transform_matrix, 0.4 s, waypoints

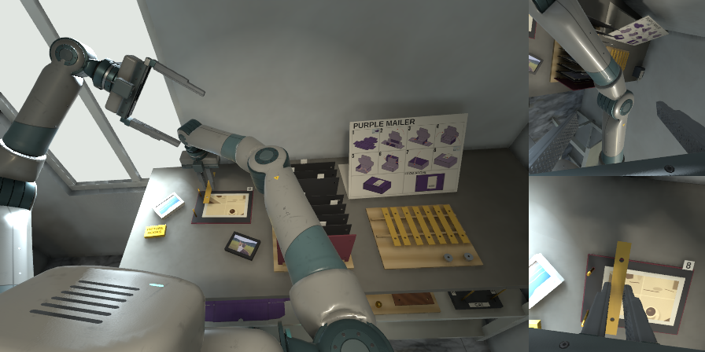R 754 36 90, 0 0 -100, -16 -99 0, 20. L 597 -2 514, -25 -80 -55, 35 -60 72, 126. Base. Camera 19 -142 907, 67 -3 -74, -12 -99 -6
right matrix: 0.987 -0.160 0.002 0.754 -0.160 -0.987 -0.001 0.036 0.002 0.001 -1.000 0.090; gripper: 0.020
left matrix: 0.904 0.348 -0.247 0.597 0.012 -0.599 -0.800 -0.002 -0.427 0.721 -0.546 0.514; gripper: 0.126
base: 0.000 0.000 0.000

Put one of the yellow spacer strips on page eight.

right matrix: 0.987 -0.159 0.002 0.726 -0.159 -0.987 -0.002 0.093 0.003 0.002 -1.000 0.073; gripper: 0.000
left matrix: 0.905 0.348 -0.246 0.597 0.013 -0.600 -0.800 -0.001 -0.426 0.721 -0.547 0.514
